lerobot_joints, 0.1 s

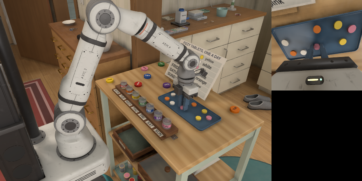R joints 17 19 110 0 52 -13, 517 -143 19, 0 0 -100, -8 -100 0, 22. Torso joints 319. Base. Camera -87 -713 627, 45 71 -54, 84 -54 -2
{"j1.pos": 17.3, "j2.pos": 18.7, "j3.pos": 109.5, "j4.pos": -0.1, "j5.pos": 51.6, "j6.pos": -12.5, "grip.pos": 20, "t1.pos": 318.5, "forward.pos": 0.0, "left.pos": 0.0, "turn_left.pos": 0.0}

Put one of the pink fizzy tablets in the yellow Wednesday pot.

{"j1.pos": 17.3, "j2.pos": 18.4, "j3.pos": 109.4, "j4.pos": -0.1, "j5.pos": 52.0, "j6.pos": -12.5, "grip.pos": 16, "t1.pos": 318.6, "forward.pos": 0.1, "left.pos": 0.0, "turn_left.pos": 0.0}
